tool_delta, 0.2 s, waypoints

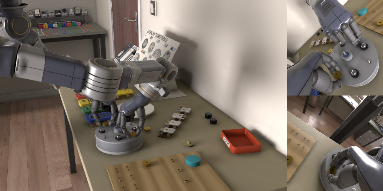R -49 531 1024, -1 100 0, -98 -1 -21, 19, tips 16 30 124, 24 63 125, 6 64 125, -10 40 66, -21 39 59. L -150 532 1110, 0 100 0, -98 0 -21, 20, tips 15 -29 124, 24 -64 126, 6 -64 125, -10 -40 66, -21 -39 59. Base. Camera 596, -1 36 93, 100 2 0

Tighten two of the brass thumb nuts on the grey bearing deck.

R500500500500500504484t500509497i499497499m500497498r500500497l500501498 L500500500500500504495t500496499i499504499m500502499r500500500l500500500 B500501500
